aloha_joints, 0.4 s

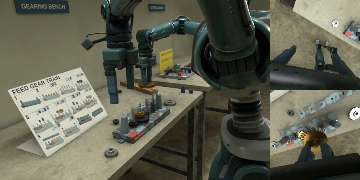R joints 104 50 -103 119 -83 84 -91, 388 -185 210, -1 -1 -100, -36 -93 1, 27. L joints -14 129 27 129 -55 74 -132, 325 261 307, 0 0 -100, 0 -100 0, 110. Torso joints 484. Base. Camera 97 792 492, 32 -90 -30, -94 -32 -6
[-0.246, 2.246, 0.469, 2.248, -0.960, 1.284, -2.309, 1.00, 1.819, 0.871, -1.795, 2.086, -1.445, 1.471, -1.582, 0.25, 0.484, 0.000, 0.000, 0.000]

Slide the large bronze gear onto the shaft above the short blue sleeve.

[-0.243, 2.242, 0.467, 2.249, -0.960, 1.286, -2.311, 1.00, 1.737, 0.815, -1.851, 2.070, -1.549, 1.381, -1.547, 0.00, 0.483, 0.000, 0.000, 0.000]
